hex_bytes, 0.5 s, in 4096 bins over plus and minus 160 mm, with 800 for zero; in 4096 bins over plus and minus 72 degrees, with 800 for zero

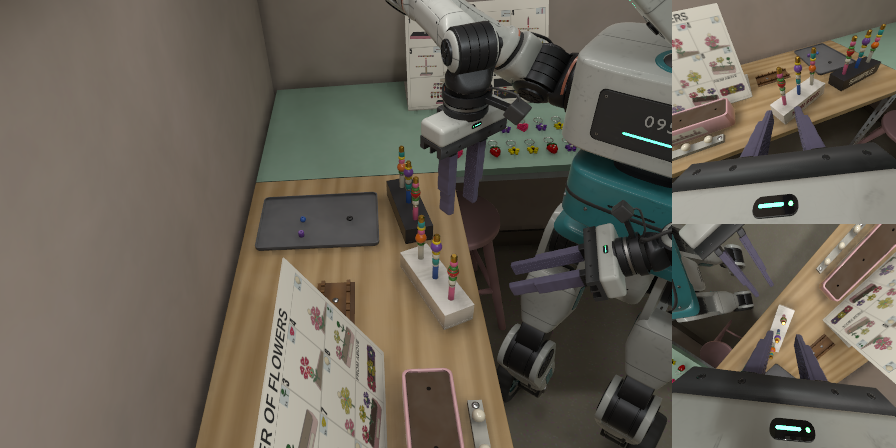R 151 572 696, 0 100 0, -84 0 -54, 40. L 262 736 665, -84 48 25, 29 0 96, 40. Base. Camera 864, -6 66 75, 100 9 0

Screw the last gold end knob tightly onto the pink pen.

done
